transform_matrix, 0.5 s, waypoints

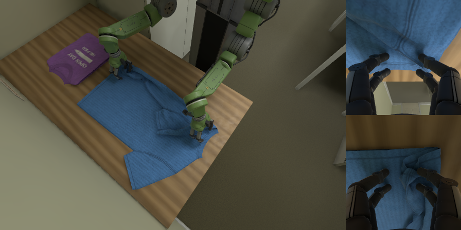R 400 -268 755, -2 0 -100, -100 -6 2, 54, tips 18 -35 147, 18 35 146, -18 34 147, -18 -35 147. L 382 302 760, -5 30 -95, -100 -7 3, 56, tips 18 36 147, 18 -36 147, -18 -35 147, -18 36 147. Base. Camera 694 369 1576, -32 -27 -91, -67 75 1
right matrix: 0.058 -0.998 -0.020 0.400 -0.998 -0.058 0.001 -0.268 -0.002 0.020 -1.000 0.755; gripper: 0.054; thumb: 0.018 -0.035 0.147; index: 0.018 0.035 0.146; middle: -0.018 0.034 0.147; ring: -0.018 -0.035 0.147
left matrix: 0.059 -0.997 -0.047 0.382 -0.950 -0.070 0.304 0.302 -0.306 0.027 -0.952 0.760; gripper: 0.056; thumb: 0.018 0.036 0.147; index: 0.018 -0.036 0.147; middle: -0.018 -0.035 0.147; ring: -0.018 0.036 0.147
base: 0.000 0.000 0.000

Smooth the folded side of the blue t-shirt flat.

right matrix: 0.056 -0.998 -0.024 0.400 -0.998 -0.056 -0.002 -0.275 0.001 0.025 -1.000 0.752; thumb: 0.018 -0.035 0.146; middle: -0.018 0.035 0.147
left matrix: 0.063 -0.997 -0.047 0.382 -0.950 -0.075 0.304 0.302 -0.307 0.025 -0.951 0.755; thumb: 0.018 0.036 0.146; middle: -0.018 -0.036 0.147
